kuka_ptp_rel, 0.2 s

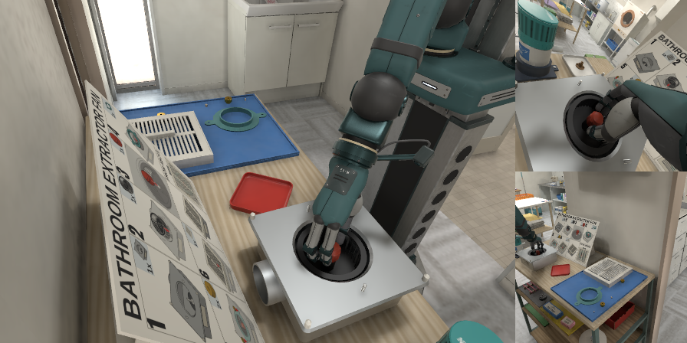R joints -30 42 106 -7 10, 566 320 80, -2 11 -99, 92 38 2, 34, tips 15 22 125, 21 71 126, 4 71 125. Torso joints 713. Base. Camera 837 544 496, -38 -67 -64, -89 45 5

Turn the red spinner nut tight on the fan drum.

PTP_REL {A1 -1.40, A2 0.02, A3 -0.25, A4 -0.59, A5 -23.35}
GRIP(33.1)
SET_thumb({thumb_x 0.6, thumb_y 1.2, thumb_z 0.0})
